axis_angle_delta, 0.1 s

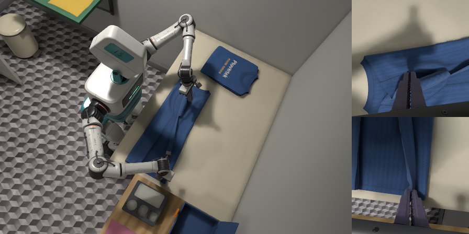R 502 -289 821, 0 0 -100, 100 1 0, 4. L 418 212 877, 27 0 -96, 0 -100 0, 3. Base. Camera 608 -597 2405, -12 39 -91, 87 49 9

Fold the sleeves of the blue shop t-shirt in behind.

right position: 0.6 0.0 0.5; rotation: -0.17 -0.98 -0.04 0.2; gripper: 0.0
left position: 2.2 0.0 1.9; rotation: -0.01 -1.00 0.00 2.5; gripper: 0.0
